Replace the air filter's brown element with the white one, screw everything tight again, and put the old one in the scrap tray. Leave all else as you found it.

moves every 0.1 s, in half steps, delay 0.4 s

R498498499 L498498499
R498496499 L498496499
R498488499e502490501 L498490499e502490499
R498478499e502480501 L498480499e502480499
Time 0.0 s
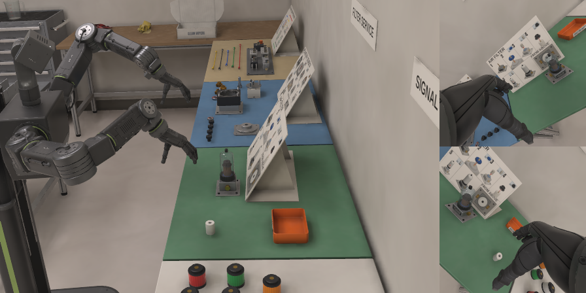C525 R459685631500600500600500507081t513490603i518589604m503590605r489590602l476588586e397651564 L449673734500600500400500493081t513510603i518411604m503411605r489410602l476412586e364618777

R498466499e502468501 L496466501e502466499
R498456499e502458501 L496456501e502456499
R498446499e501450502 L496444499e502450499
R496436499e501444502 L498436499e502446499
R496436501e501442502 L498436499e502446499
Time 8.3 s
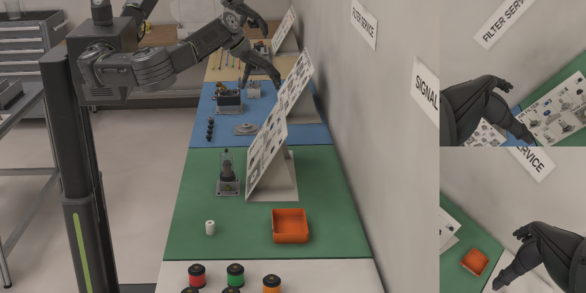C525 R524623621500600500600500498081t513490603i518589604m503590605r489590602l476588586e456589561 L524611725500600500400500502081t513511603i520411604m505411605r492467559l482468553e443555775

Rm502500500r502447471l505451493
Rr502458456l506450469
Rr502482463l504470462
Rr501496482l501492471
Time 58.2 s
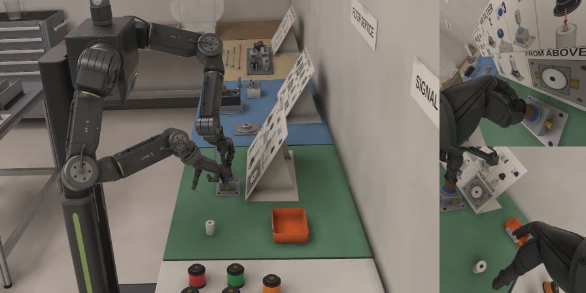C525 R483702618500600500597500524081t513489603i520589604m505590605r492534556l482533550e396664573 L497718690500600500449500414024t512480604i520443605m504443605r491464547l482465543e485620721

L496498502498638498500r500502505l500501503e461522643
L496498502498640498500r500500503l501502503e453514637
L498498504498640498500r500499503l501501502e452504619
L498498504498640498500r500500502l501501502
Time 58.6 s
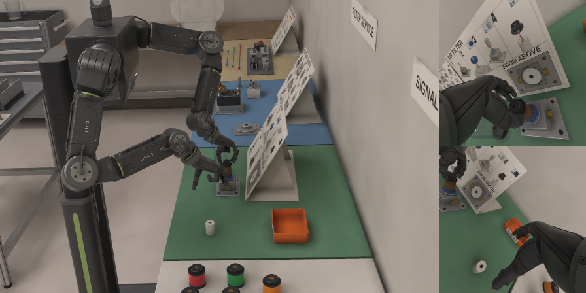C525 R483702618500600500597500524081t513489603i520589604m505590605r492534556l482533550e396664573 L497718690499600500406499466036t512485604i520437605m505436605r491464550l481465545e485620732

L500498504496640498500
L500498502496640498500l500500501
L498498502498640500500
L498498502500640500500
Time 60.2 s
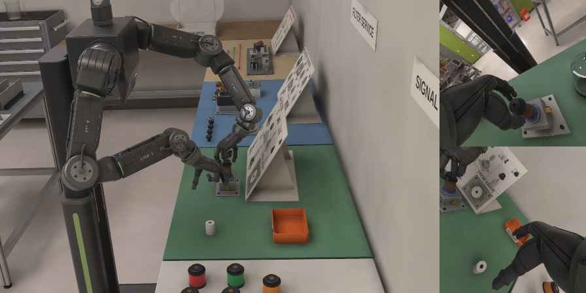C525 R483702618500600500597500524081t513489603i520589604m505590605r492534556l482533550e396664573 L497718691500600499598500521038t512486604i520436605m505436605r492466555l482467550e483626736

L498498502502640498500e503478454
L498498500502638500500e501480474
L498498500502638500500e504482488
L498498500500640500500e506482500
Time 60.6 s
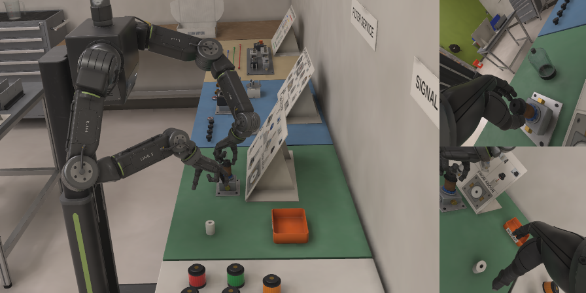C525 R483702618500600500597500524081t513489603i520589604m505590605r492534556l482533550e396664573 L497718690500600499582499443038t512486604i520436605m505436605r492466555l482467550e484625721

L498498500500640498500
L498498498500640498500
L496500500500638500500e507476528
L494500500500638500500e503498568
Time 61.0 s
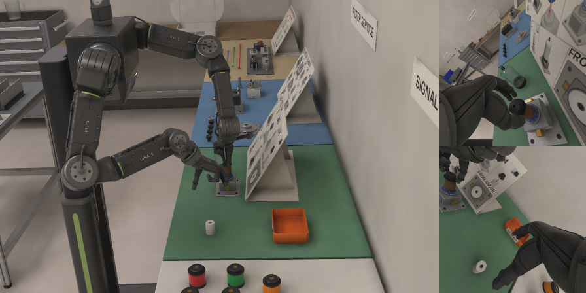C525 R483702618500600500597500524081t513489603i520589604m505590605r492534556l482533550e396663573 L497718691500600500514500401038t512486604i520436605m505436605r492466555l482467550e484621715

L494500502500634500500t500499500m500501500e498516604
L496500502498604498500t500493500i500506500m500507500e494520596
L498498502498564498500t500494500m500506500e491520570
L498500502498528498500t501490499i500504500m500504499r500500499l500500499
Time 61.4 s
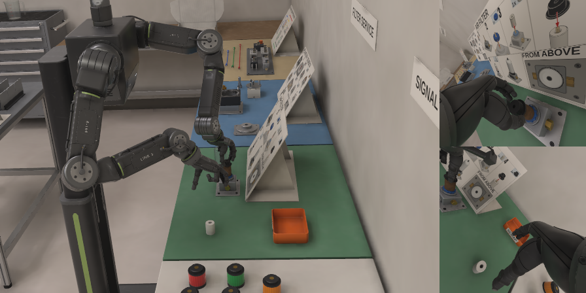C525 R483702617500600500597500524081t513489603i520589604m505590605r492534556l482533550e396664573 L497718690500600500436500423038t512486604i520436605m505436605r492466555l482467550e486616716

Lt500499500m500502500r500500501l500500501
Li500503500m500504500
L500498500500500500500t500503501m500503501r500500501l500500501
Li500503500m500503500
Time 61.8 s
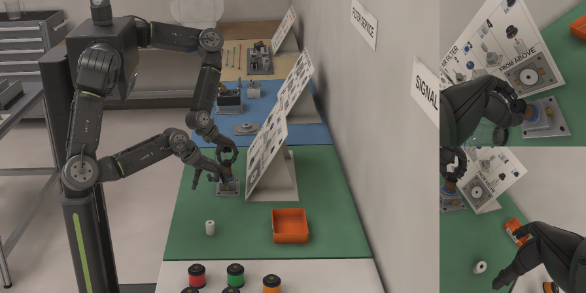C525 R483702618500600500597500524081t513489603i520589604m505590605r492534556l482533550e396664573 L497718690500600500405500469027t512481604i520441605m505441605r492466555l482467550e485618731

Lt500496499i500501500
Lt501484496i499505499m500506498r500500498l500500498
Lt503473491i499511497m499511495l501500498
L498500502500482500500t502478493i499509497m499510496r500500497
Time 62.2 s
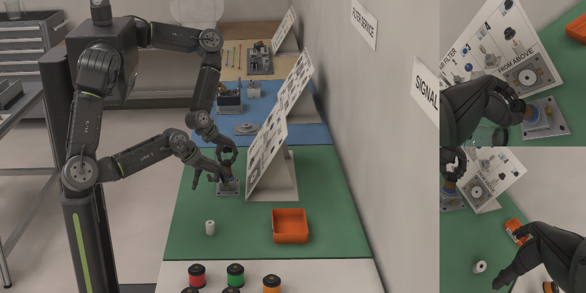C525 R483702618500600500597500524081t513489603i520589604m505590605r492534556l482533550e396664573 L497718690500600500404500472025t512481605i520443605m505444605r492466556l482467551e485619733

L500498502500440500500i499510497m500511495l501499498
L500498502500396500500m500511496r500500498e497526458
L498498502500370500500m500510496r500500498l501500498e502506424
L498500502500360500500t503478493r500500498l500500498e504492412
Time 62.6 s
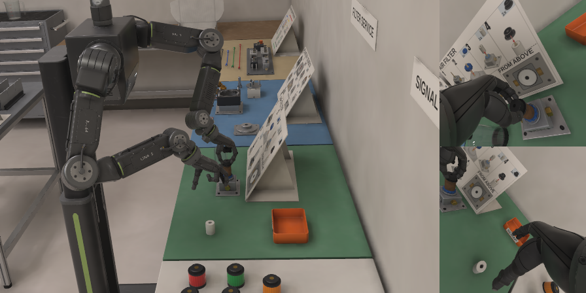C525 R483702618500600500597500524081t513489603i520589604m505590605r492534556l482533550e396664573 L497718690500600500404500471020t512477604i520445605m505445605r492466554l482467549e485619733

L498498500502358500500e500490422
L498498500502356500500t502479493i499508498r500500498l500500498e497498440
L498498500500356500500e495506460
L498498500500356500500t502482495i499507498m500509497r500500498l500500498e495510476
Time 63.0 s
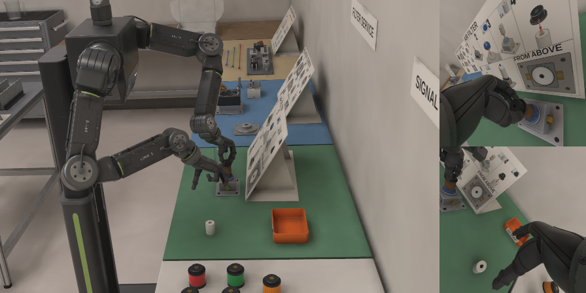C525 R483702618500600500597500523081t513489603i520589604m505590605r492534556l482533550e396664573 L497718690500600499435499424019t512478604i520446605m505446605r492466552l483467547e485622727

L498498500500358500500t502483495r500499498e496518494
L498498500500358500500t502484495m500508497l500499499
L498500500498358500500t502485496i499507498
L498500502498356500500t502486496r500499499e497522556
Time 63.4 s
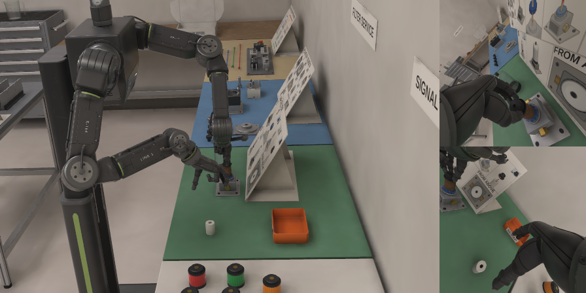C525 R483702618500600500597500524081t513489603i520589604m505590605r492534556l482533550e396664573 L497718690500600500514500401019t512477604i520446605m505446605r492466550l482467545e484621716

L498500502498358500500l500499499
L500498502498358500500t501486496i498507498
L500500502498358500500r499499499
L500500502498358500500
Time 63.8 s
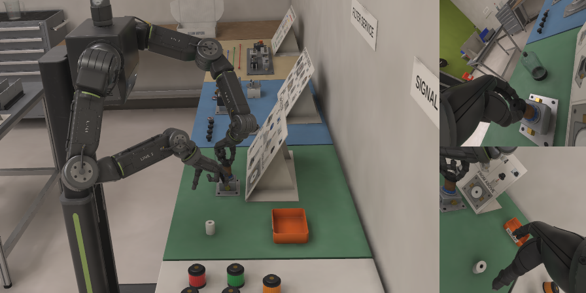C525 R483702618500600500597500524081t513489603i520589604m505590605r492534556l482533550e396664573 L497718690500600500583500444020t513477604i520445605m505445605r492465548l482466543e484624718

L500498502498358500500t500484495i499508497
L500498500498358500500t500483495i499509497m500509496
L500498500498358500500m500510496
L498498500498356500500t501481494i498510497
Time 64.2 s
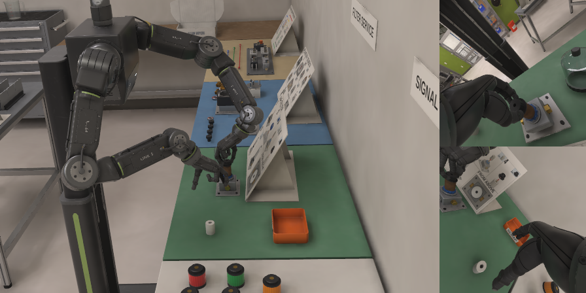C525 R483702618500600500597500524081t513489603i520589604m505590605r492534556l482533550e396664573 L497718690501600500597499524020t514477604i520445605m505445605r491464547l482465543e483626732

L498498500498356500500
L498498498496360500500
L500496498494366500500e522440478
L500496498496372498500e516468478
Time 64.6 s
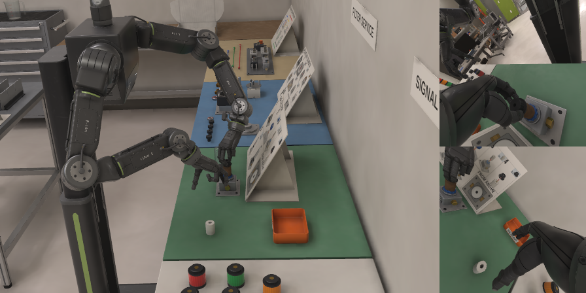C525 R483702618500600500597500524081t513489603i520589604m505590605r492534556l482533550e396664573 L497718690500600501548499588020t513477604i520445605m505446605r491464547l482465543e479624750

L500498500500368500500i499506498m500507497e496516502
L498498502504366500500t501480494i499505499m500505498e475566525
L498498502504362502500t500481495i500504499m500504498e453608537
L498500504504360502500t501482495
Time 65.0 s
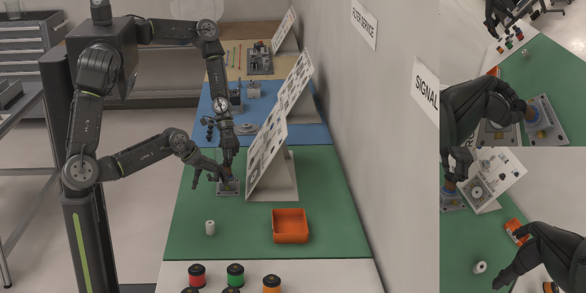C525 R483702618500600500597500524081t513489603i520589604m505590605r492534556l482533550e396664573 L497718690499600498468502595020t513479605i519447604m505447604r491464547l482465543e480614755

L498500504502358502500t502484496i500503499
L494502498502360502500t503485496e510556424
L494502496502364502500m499505498e563470355
L496500498502368500500t502485496i498506499m499507498e580418318
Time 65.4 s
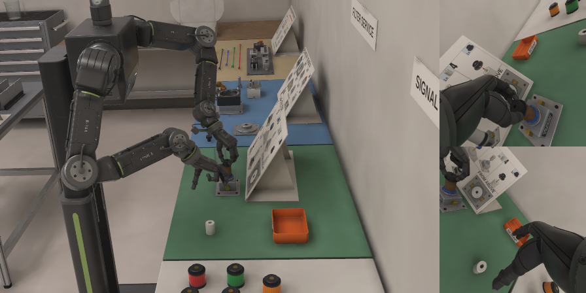C525 R483702618500600500597500524081t513489603i520589604m505590605r492534556l482533550e396664573 L497717690500600499410500543020t511479604i520447605m506446605r491464547l482465543e477622757

L500498502504366498500t502484496i498508498m499510497e562412321
L500498502504364498500t503480493i498511496m500513495e529446357
L498498500504396498500t502479493i499510497m500511496e510474408
L498498500502442500500t502480493i499508497m500509496
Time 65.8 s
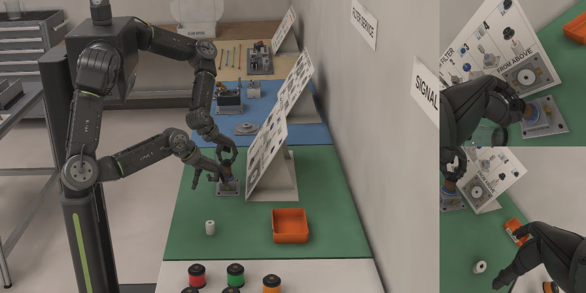C525 R483702618500600500597500523081t513489603i520589604m505590605r492534556l482533550e396663573 L496718690498600498407498464020t512477604i520444605m505444605r491464547l482465543e477632748

Lt502481494i499508498
Lt501486496i499506498m500507497
Lt501488497i499504499m500505498
Lt501489497
